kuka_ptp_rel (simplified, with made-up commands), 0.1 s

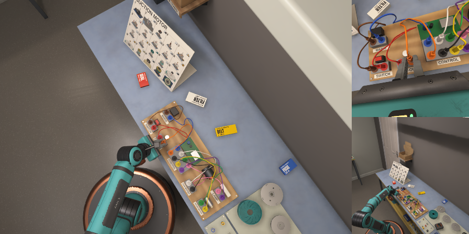R joints -19 -29 138 -37 45 -117, 465 34 73, 59 -26 -77, -40 -92 0, 15. Base. Camera 387 -119 1268, 19 14 -97, 56 -83 -1

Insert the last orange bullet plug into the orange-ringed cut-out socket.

PTP_REL {A1 0.03, A2 0.14, A3 0.30, A4 -0.28, A5 -0.35, A6 0.38}
GRIP(0.0)
